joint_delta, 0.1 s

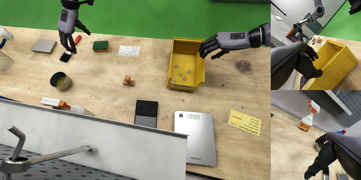R joints 22 -11 94 -11 -80 -1, 589 -202 203, 0 0 -100, 100 0 0, 96, tips 15 -12 123, 26 105 124, 5 106 125, -16 106 122, -40 102 103. L joints -16 59 112 108 -58 -84, 369 327 168, 22 -28 -93, -12 94 -31, 39, tips 15 -20 125, 23 -74 125, 5 -74 125, -13 -75 122, -34 -75 109. Torso joints 665. Base. Camera 809 278 647, -28 -27 -92, -51 85 -9

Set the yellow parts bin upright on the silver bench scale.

L497502500502502498501t500500500i500500500m500500500r500500500l500500500 B500500500
